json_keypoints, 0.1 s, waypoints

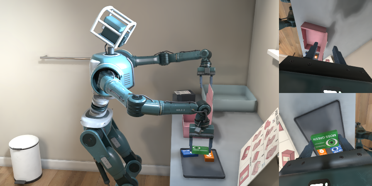R 532 -428 897, 0 1 -100, -100 6 0, 77. L 609 179 1031, 2 -37 -93, 100 5 1, 50. Base. Camera 389 -1756 1599, -10 95 -31, 99 11 0
{"right": {"points": [532.0, -428.5, 1017.1, 580.7, -430.7, 897.3, 484.2, -425.0, 897.0]}, "left": {"points": [606.5, 223.3, 1142.4, 644.2, 180.3, 1031.3, 574.6, 177.1, 1030.8]}, "base": [0.0, 0.0, 0.000]}

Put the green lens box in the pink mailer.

{"right": {"points": [520.0, -352.1, 1035.6, 567.6, -354.6, 915.6, 472.8, -348.2, 915.5]}, "left": {"points": [606.7, 223.3, 1142.0, 644.8, 180.6, 1030.8, 575.1, 177.4, 1030.1]}, "base": [-0.1, 0.0, 0.000]}
